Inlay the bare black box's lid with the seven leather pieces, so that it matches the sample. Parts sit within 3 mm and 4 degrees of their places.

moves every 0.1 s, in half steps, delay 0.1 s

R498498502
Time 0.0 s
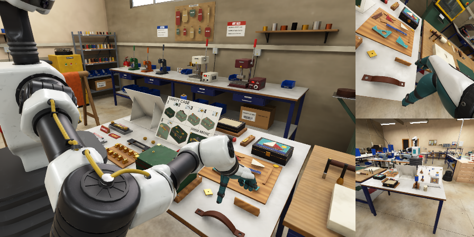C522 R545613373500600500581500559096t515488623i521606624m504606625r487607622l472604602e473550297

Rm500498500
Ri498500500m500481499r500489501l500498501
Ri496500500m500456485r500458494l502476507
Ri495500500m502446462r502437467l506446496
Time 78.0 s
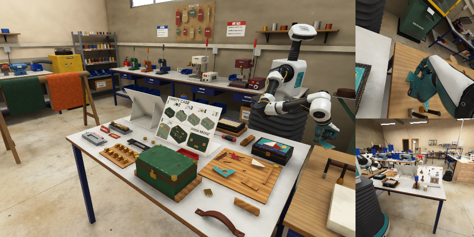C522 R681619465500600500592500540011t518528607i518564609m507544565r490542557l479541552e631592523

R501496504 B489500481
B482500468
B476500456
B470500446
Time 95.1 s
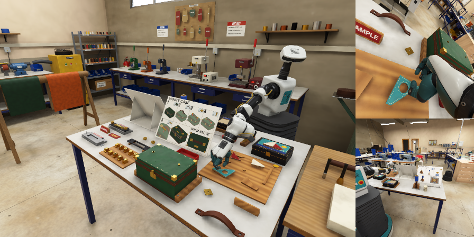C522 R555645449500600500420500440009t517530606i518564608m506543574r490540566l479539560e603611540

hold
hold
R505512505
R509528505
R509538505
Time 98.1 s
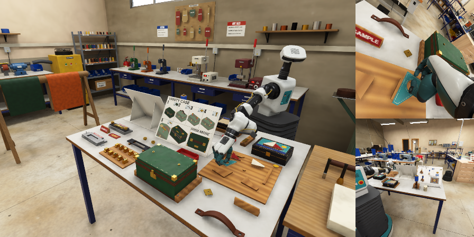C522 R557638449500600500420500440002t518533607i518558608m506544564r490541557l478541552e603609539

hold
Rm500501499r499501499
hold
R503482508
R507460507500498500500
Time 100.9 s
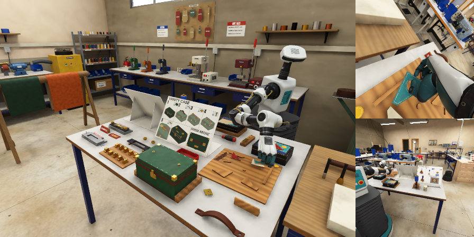C522 R608637442500600500479500402003t518533607i518558608m506545562r489542556l478541551e601613543

hold
hold
B501502498
B503507491
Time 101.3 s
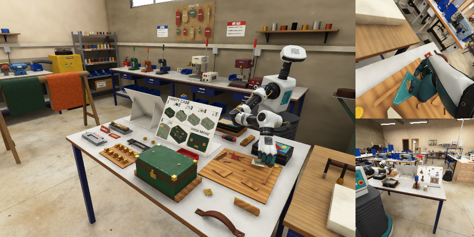C522 R608637443500600500479500402003t518533607i518558608m506545562r489542556l478541551e601613543

B506515481
B509523471
B512530461
B516537453
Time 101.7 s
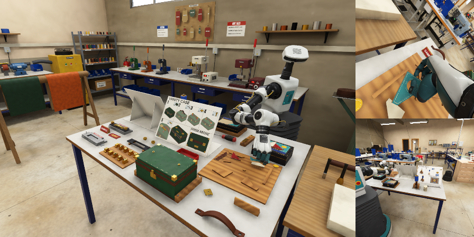C522 R604637449500600500472500404003t518533607i518558608m506545562r489542556l478541551e603613548

B519543445
B521548437
B524553430
B526557426
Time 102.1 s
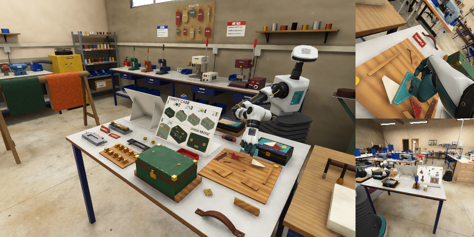C522 R596637468500600500456500410003t518533607i518558608m506545562r489542556l478541551e611613565

B527560422
B528561419
Rt499506496i501494498r500501500 B529562418
B530563418
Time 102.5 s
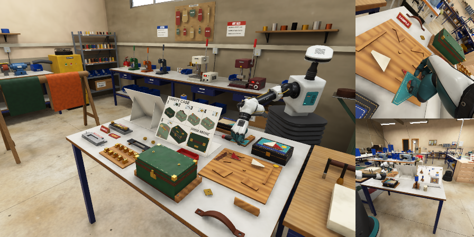C522 R590636496500600500437500423003t518533607i518558608m506545562r489542556l478541551e627613586

B529562419
B527558423
B525555427
R498498502 B523552432
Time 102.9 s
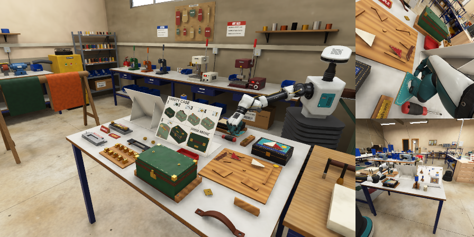C522 R592637527500600500419500442003t517534606i518558609m506545562r490543556l478541551e653613607

B521548437
B519542445
B515535454
B512529463
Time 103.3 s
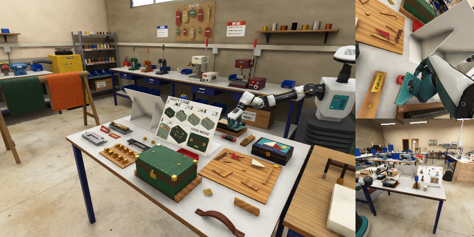C522 R596636545500600500411500455003t517534606i518558609m506545562r490543556l478541551e667613613

B509522472
B506514482
B502506492
hold
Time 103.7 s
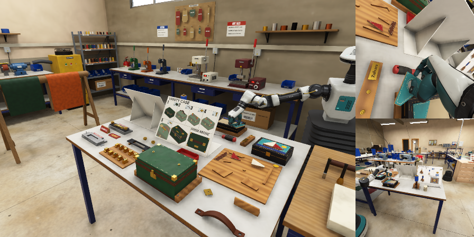C522 R599637553500600500408500461003t517534606i518558609m506545562r490543556l478541551e677613617

hold
hold
hold
R505470505500504500500
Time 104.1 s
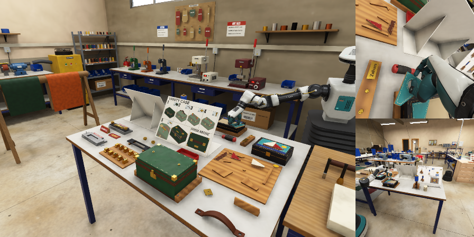C522 R599637553500600500408500461003t517534606i518558609m506545562r490543556l478541551e677613617

R498448516500510500500t500505497i501493495
R488428544500530500500
R478426572502548498500
R473442591501562496500
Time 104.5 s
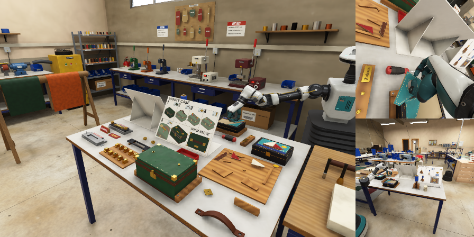C522 R596625561501600500402501479003t517534606i518558608m506545562r490543556l478541551e675609616

R471466595499566496500
R472490597501568496500
R472506599501568496500
R475528595499568496500
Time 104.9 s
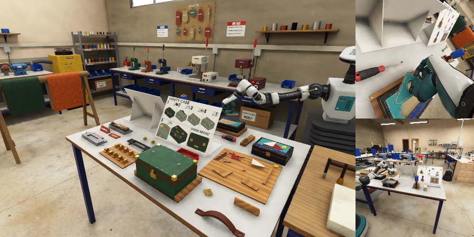C522 R590622579504600498403504524003t517534606i518558608m506545562r490543556l478541551e674608613

R475544593500566498500
R479564580500556498500
R487578561500544498500
R495574537502526500500
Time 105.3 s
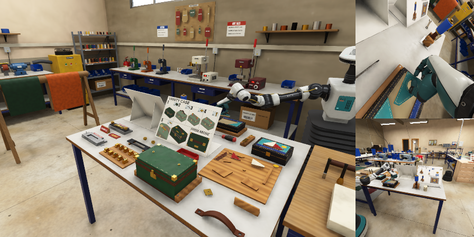C522 R585634595505600496420507559003t517534606i518558608m506545562r490543556l478541551e675610611

R502552516502512500500
R507524505
R506506501500502500500
hold
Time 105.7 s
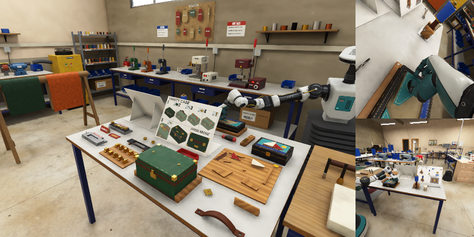C522 R584641597505600496423506564003t517534606i518558608m506545562r490543556l478541551e676613611

hold
hold
hold
R507496503
hold
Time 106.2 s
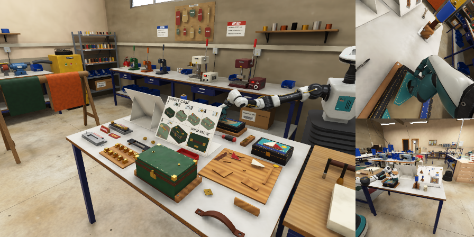C522 R584642597505600496423507564003t517534606i518558608m506545562r490543556l478541551e676613611

hold
hold
R506496501503500504500
R504498499505502507500
R504498499505502509500
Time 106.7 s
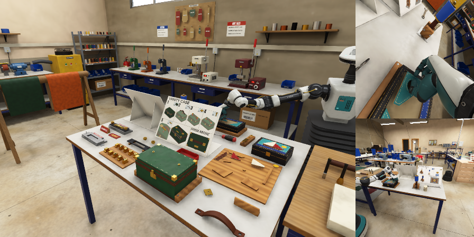C522 R584642597504600497423506564003t517534606i518558608m506545562r490543556l478541551e676613612

R504498497505502507500
R504498499
hold
R505502503
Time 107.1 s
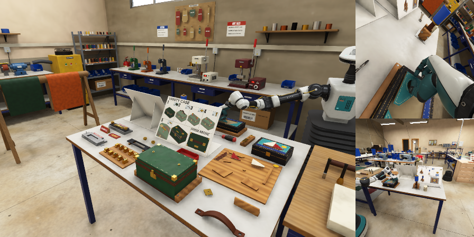C522 R584642596500600500424500565003t517534606i518558608m506545562r490543556l478541551e676614612

R505504503
R505504503
R504502501
R503500504
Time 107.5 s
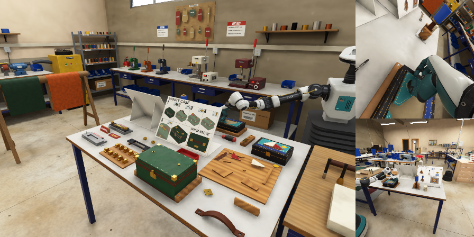C522 R584644597500600500424500565003t517534606i518558608m506545562r490543556l478541551e677615613

hold
R503496504
hold
hold
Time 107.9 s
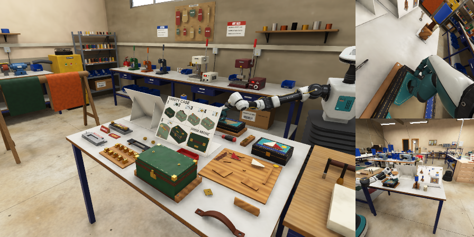C522 R584644597500600500424500565003t517534606i518558608m506545562r490543556l478541551e677615612

hold
Rt500502499i501496498
Rt500501500i500499500
Rt500498500i500502500
Rt500495501i499504500
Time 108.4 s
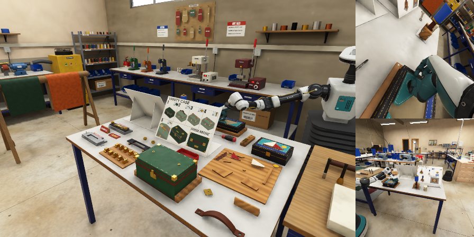C522 R584644597500600500424500565003t517533606i518558608m506545562r490543556l478541551e677615612

Rt500497500i499505500m500500501r500500501l500500501
Rm500499505r500498503l500500503
Rm500498507r500499503l500499503
Rm500498508r500498506l501498505
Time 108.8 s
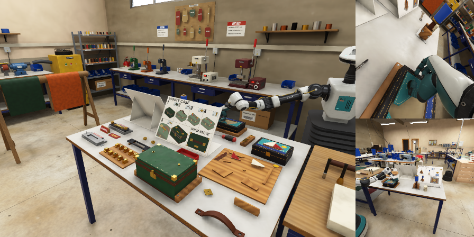C522 R584644597500600500424500565008t517530606i518563608m506544567r490542559l478541554e677615612

R506486499m500500506l501498504
R507470493500498500500r500500503l501499504
R516456469500488500500t500494501i500506499r500500502
R527448437500474500500m500500501r500500502
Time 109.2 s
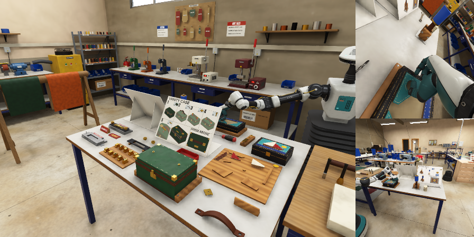C522 R584641596500600500423500564009t517530606i518564608m506544573r490541563l479539558e676614612

R538448412500464500500t500495500m500500501l500500501
R541448397500460500500m500500501r500500502
R543452393500460500500
R543456393500460500500
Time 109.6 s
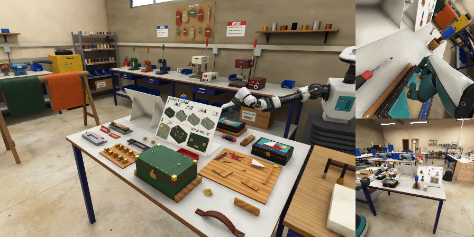C522 R591631578500600501410499544017t517524607i518569607m506544574r490541566l478539559e676615609

R540462397498460500500
R535470408498464500500
R528480429500472500500
R521492452500480500500
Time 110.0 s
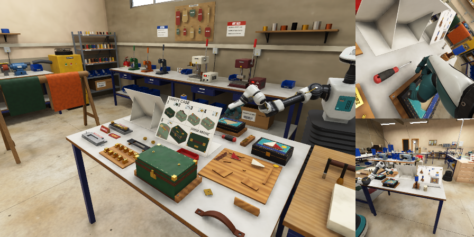C522 R598625556499600500402499517017t517524607i518569607m506544574r490541566l478539559e677620593

R512500474500490500500
hold
hold
R504496501
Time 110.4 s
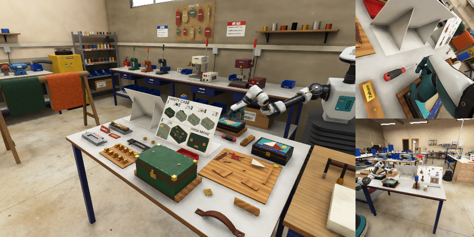C522 R599625553500600500401499513017t517524607i518569607m506544574r490541566l478539559e678621591

hold
B500500501
B503497509
B509491524
B515485540
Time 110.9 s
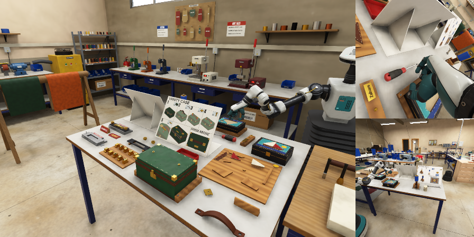C522 R600625551499600500401499512017t517524607i518569607m506544574r490541566l478539559e677621590

B520480554
B523477563
R502496498500498500500 B524476567
B524477567
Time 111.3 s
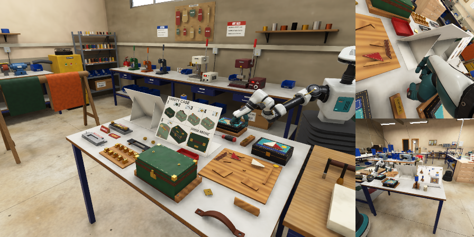C522 R596626512500600500400500494017t517524607i518569607m506544574r490541566l478539559e665621560

B522479560
B518482550
B512488534
B506494518
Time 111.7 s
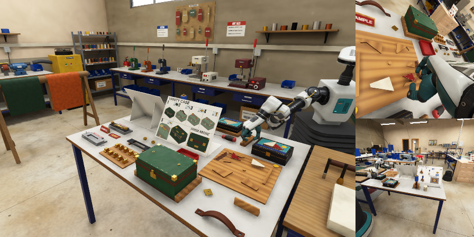C522 R600626475500600500403500477017t517524607i518569607m506544574r490541566l478539559e660621538

hold
hold
hold
hold
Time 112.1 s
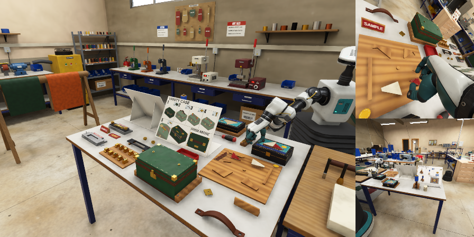C522 R602625472499600500403499475017t517524607i518569607m506544574r490541566l478539559e660621536

hold
hold
hold
R494496511496512501500
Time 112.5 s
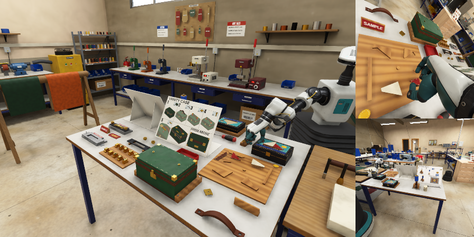C522 R601625471500600500403500475017t517524607i518569607m506544574r490541566l478539559e660621536

R483500521492524499500
R468510533488542498500
R458518543484554498500
R452526547480562501500
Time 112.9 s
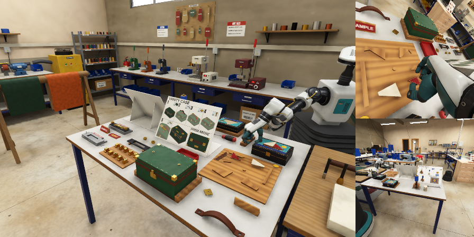C522 R598626475500600495400500490017t517524607i518569607m506544574r490541566l478539559e659621538

R451528550480564503500
R451530550481564505500
R451532550481564509500
R452536547481566511500
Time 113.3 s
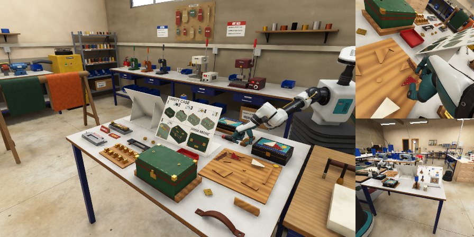C522 R586633484493598482408500538017t517524607i518569607m506544574r490541566l478539559e657621544

R454538545483564511500
R457536541486558512500
R461536534488552512500
R471530524491538509500
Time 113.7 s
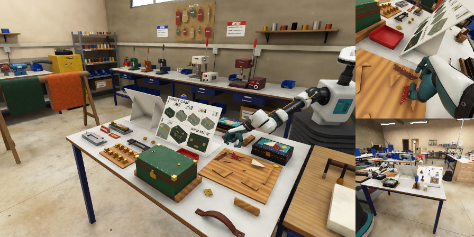C522 R576641492476594477431500573017t517524607i518569607m506544574r490541566l478539559e659622540

R482524515495526507500
R491512509
hold
hold
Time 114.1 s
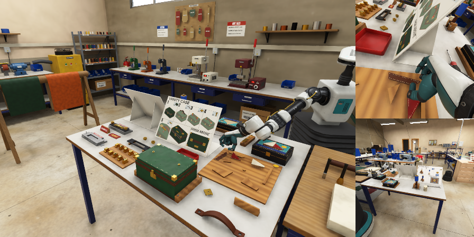C522 R571646495470593478443501582017t517524607i518569607m506544574r490541566l478539559e661622536

hold
hold
hold
R502496502
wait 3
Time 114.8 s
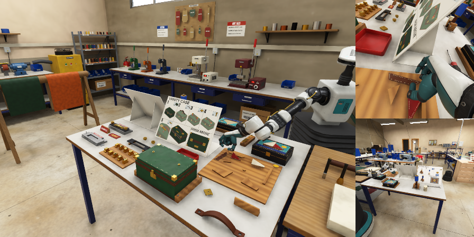C522 R571646495469593479443500582017t517524607i518569607m506544574r490541566l478539559e661621536

R502504502500502502500
R500514500
R495526497500502500500
R493530495
R493530495
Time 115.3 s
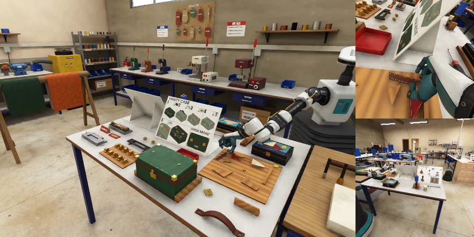C522 R570649494469593479444500583017t517524607i518569607m506544574r490541566l478539559e662622534

R495526497
R498518498
R500510500
R500502502
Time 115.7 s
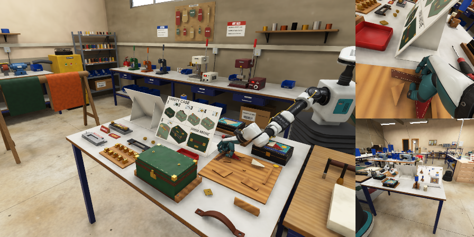C522 R569656493469593479444500583017t517524607i518569607m506544574r490541566l478539559e663621530

hold
hold
Rt500505500i500496501
hold
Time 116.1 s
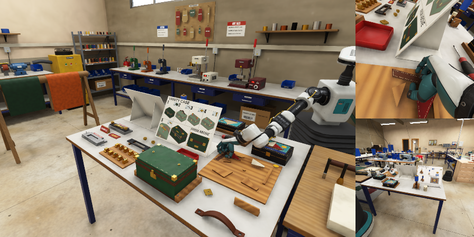C522 R568656493469593479444500583016t517525607i518569608m506544574r490541566l478539559e664620529

Ri500495500
Rt500502500i500495500
Ri500495500
Rt500502500i501495500
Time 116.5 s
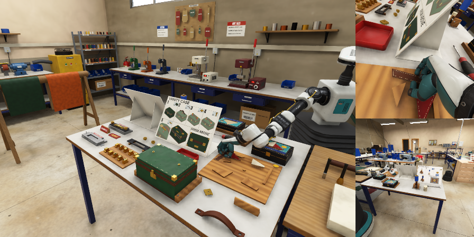C522 R568656493469593479444500583009t517529607i518563608m506544574r490541566l478539559e664620529

Rt500503500
Rt500501498i500497498r500500499
Rt500504497i501495497m500500497r500500497l501500498
Rt501507496i502492495
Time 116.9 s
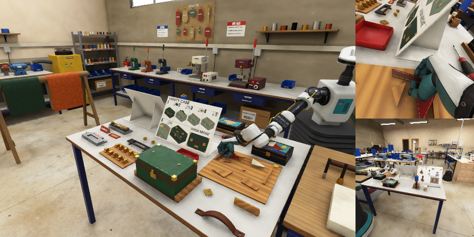C522 R568656493469593479444500583008t517529607i518561608m506544574r490541566l478539559e664620529

R505494503m500500497r500500497l501501497
R505488503t500508496i501491495m500500497r500500497
R507478503i501491496m500500497r500500497l501500498
R517462506m500500497r500500497l500500498
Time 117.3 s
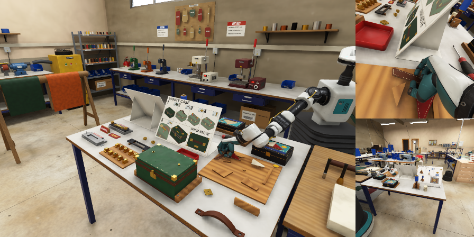C522 R568656493469593479444500583008t519530607i518562608m506544569r490541562l479540556e663620529

R531448508
R542434512m500500497r500501497l500500498
R548428511
R542434510m500500497r500501497l500501498
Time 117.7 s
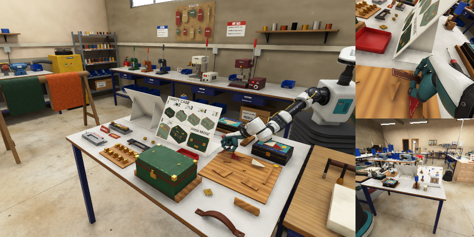C522 R575644494468593479444500583008t518530607i518562609m506544566r490541558l479540553e661623537

R531450508
R517472506
R509488505i501490495m500501499r500501499l500501499
hold
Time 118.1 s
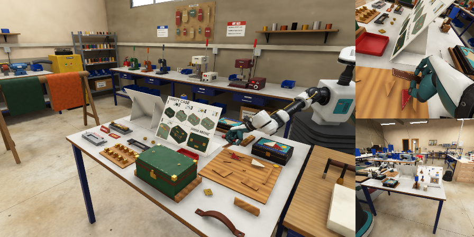C522 R579638495469593479444500583008t518530607i518562609m506544564r490542557l478541552e659623540

hold
R508490483500488500500
R512486460500474500500
R518486433500456502500
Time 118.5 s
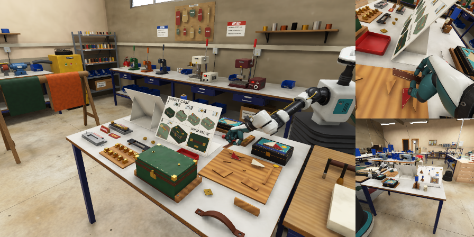C522 R580637491471593477438500579008t518530607i518562609m506545563r490542556l478542551e660623539

R522488414500442502500
R525490407498434500500
R525490409498432500500
R526492417498432502500
